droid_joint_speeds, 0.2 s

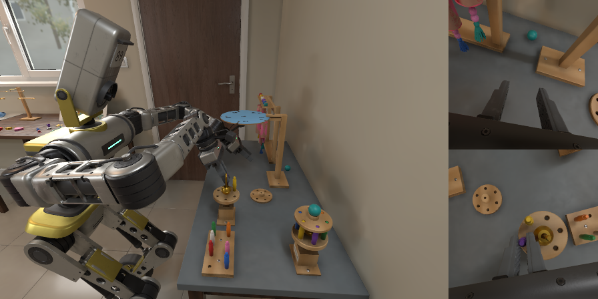R joints 101 15 -87 98 -104 91 84, 474 2 138, 42 -1 -91, -2 -100 0, 11. L joints 86 62 -91 111 -135 64 68, 558 289 78, 72 9 -69, 13 -99 0, 42. Torso joints 237. Base. Camera 527 -586 513, -9 90 -42, 100 9 -1

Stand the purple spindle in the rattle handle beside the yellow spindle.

[0.00, 0.03, 0.00, 0.01, 0.00, -0.02, -0.05, 0.76, 0.00, 0.00, 0.00, 0.00, 0.00, 0.00, 0.00, 0.62, 0.000, 0.000, 0.000, 0.00]
